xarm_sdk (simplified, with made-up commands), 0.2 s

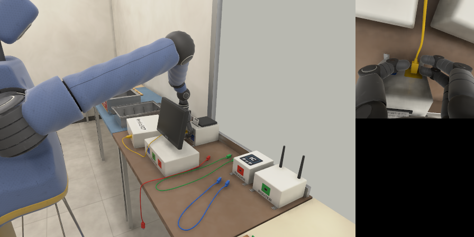R 849 144 41, 3 1 -100, -7 100 1, 22, tips 0 -23 159, 15 22 160, -15 22 160. Base. Camera 159 -929 658, 48 80 -37, 86 -52 0
arm.set_servo_cartesian([849.3, 143.8, 40.9, 179.4, 1.9, -176.3])
arm.set_gripper_position(123)
arm.move_thumb(0.0, -22.9, 158.6)
arm.move_index(15.2, 21.7, 159.9)
arm.move_middle(-15.2, 21.6, 160.2)
base.move(0.0, 0.0, 0.0)

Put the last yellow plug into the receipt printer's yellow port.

arm.set_servo_cartesian([847.9, 144.1, 40.7, 179.6, 0.8, -176.5])
arm.set_gripper_position(121)
arm.move_thumb(0.0, -23.3, 158.8)
arm.move_index(15.2, 21.4, 159.8)
arm.move_middle(-15.2, 21.3, 160.2)
base.move(0.1, 0.0, 0.0)
